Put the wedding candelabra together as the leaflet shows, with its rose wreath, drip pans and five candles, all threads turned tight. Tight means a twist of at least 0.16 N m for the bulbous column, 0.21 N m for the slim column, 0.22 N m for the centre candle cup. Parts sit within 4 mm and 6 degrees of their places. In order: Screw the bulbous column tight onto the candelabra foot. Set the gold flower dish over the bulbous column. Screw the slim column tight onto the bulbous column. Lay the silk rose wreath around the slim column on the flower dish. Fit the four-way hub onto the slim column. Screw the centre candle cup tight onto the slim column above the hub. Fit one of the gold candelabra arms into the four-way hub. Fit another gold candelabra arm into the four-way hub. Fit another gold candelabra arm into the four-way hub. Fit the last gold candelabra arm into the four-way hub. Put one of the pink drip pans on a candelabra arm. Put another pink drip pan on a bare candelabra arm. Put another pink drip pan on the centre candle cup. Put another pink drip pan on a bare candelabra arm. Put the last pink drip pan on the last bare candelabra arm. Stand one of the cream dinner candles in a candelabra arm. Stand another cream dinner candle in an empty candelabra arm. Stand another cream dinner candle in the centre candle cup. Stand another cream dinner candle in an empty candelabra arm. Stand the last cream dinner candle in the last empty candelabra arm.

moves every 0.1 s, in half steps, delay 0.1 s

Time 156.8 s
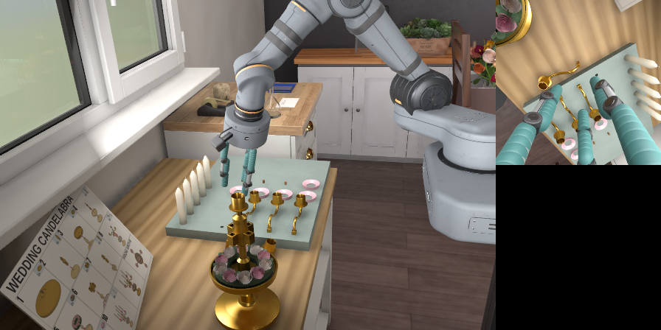C526 R482633498480595523402481493049e543526489

R501620518
R501612504
R500598500500500502500
R500572498
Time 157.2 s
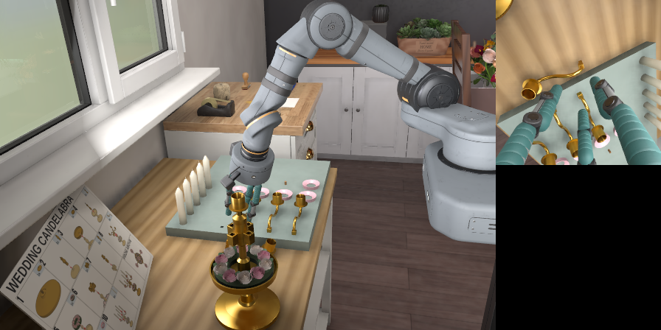C526 R482659504477594526403480487049e534542490

R500546498
R498522498
hold
R500500500
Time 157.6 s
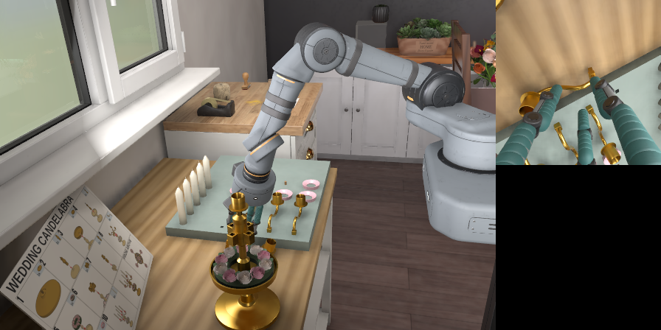C526 R482670503477594526403479487049e532551489

hold
R500502500500500500480
R498514500
R498526498
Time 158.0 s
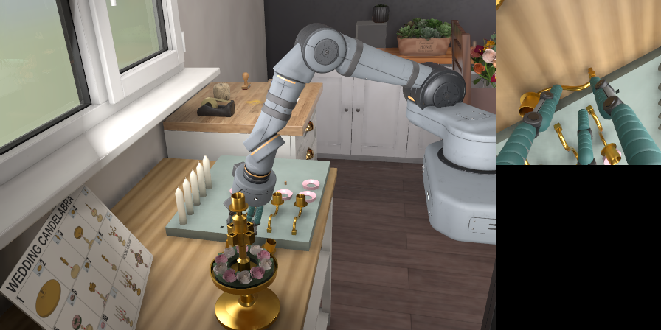C526 R482670503476594526403479487049e532552489

R498534500
R498534500
R502530500
R500522498
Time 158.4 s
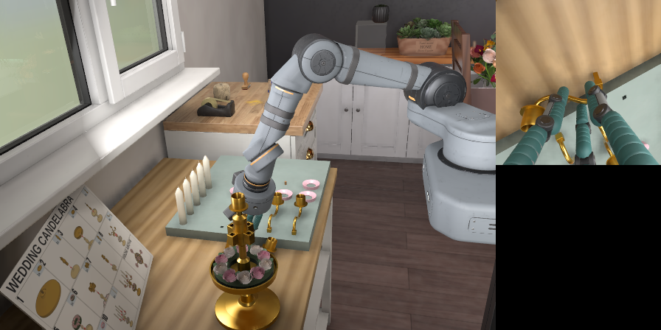C526 R482677503477594526403479487029e530558489

R500512500
R500504500
hold
hold
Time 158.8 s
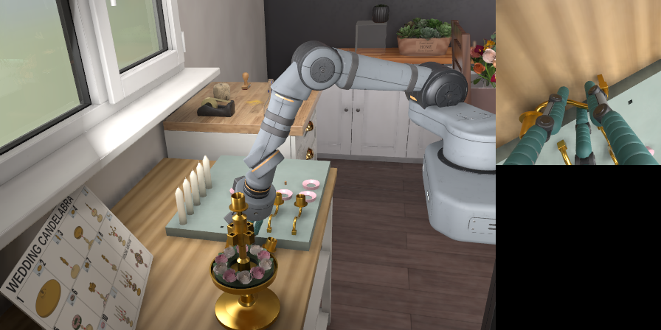C526 R482680503476594526403479487029e530561489

R500500500500500500477
hold
hold
hold
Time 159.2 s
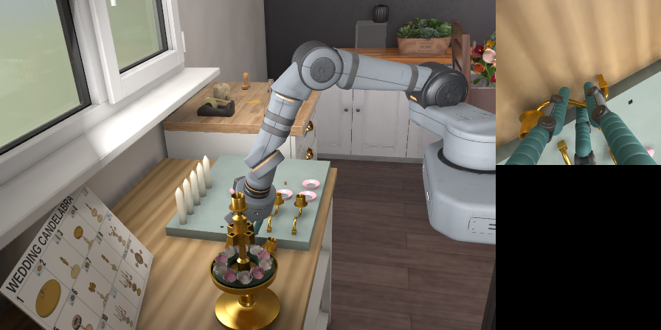C526 R482680503476594526403479487022e530561489

hold
hold
R500496500
R500480500
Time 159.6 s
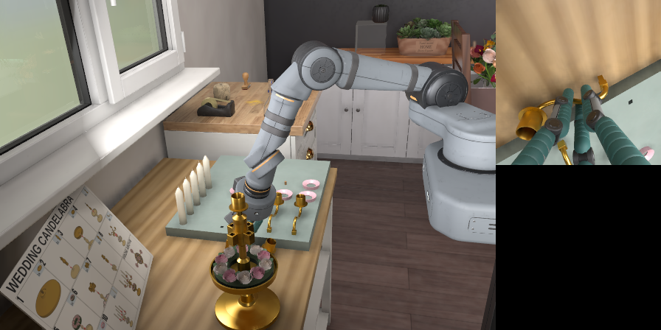C526 R482680503476594526403479487014e530561489

R500460500
R500442500
R500430498502498498500
R503416491501494496500
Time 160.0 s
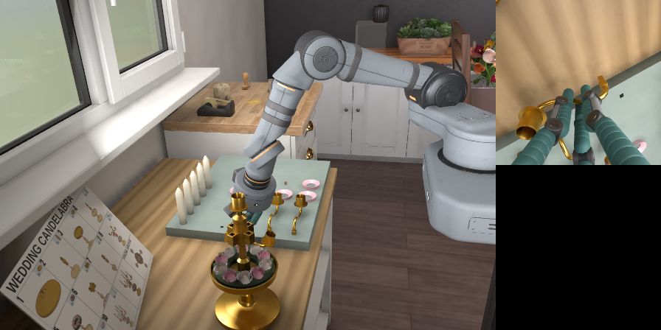C526 R482672503476594526403478487014e532554489

R509404480503486493500
R518404461504470487500
R527410441505454481500
R531418428507444479500
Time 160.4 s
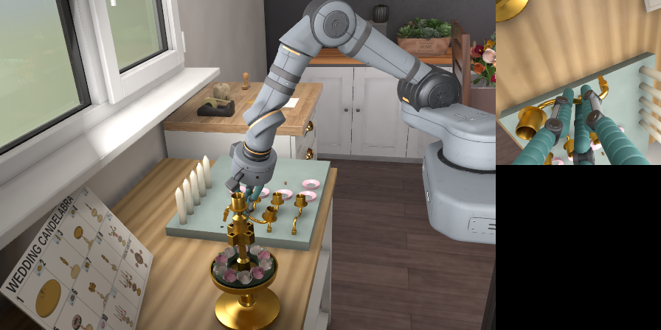C526 R484652499477594524405483474014e537536487

R533424424507438479500
R534426422505436479500
R534426422503436479500
R534428422503436479500
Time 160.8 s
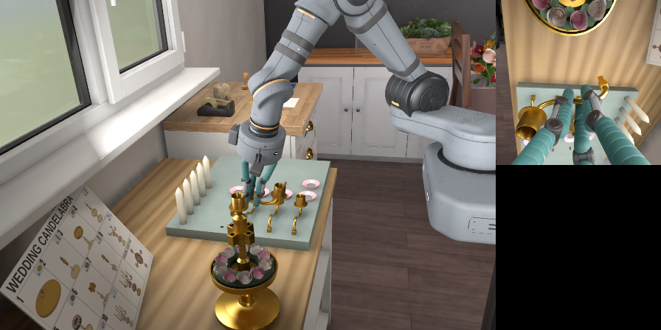C526 R491635483480596519425498434014e545522481

R533432426503440481500
R524444435502450486500
R516462447500460488500
R502488463499476492500
